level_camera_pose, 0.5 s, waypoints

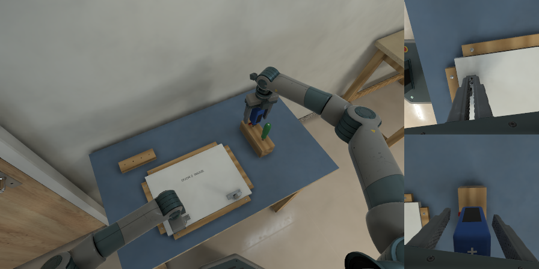R 254 946 665, 0 100 0, 96 0 28, 85. L -98 1039 218, 0 100 0, -45 0 89, 8. Base. Camera 1086, 1 85 52, 100 -1 0
R564737416500600500596500528085 L475760304500600500455500589008 B500500500

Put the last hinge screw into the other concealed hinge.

L475762304500600500455500589000
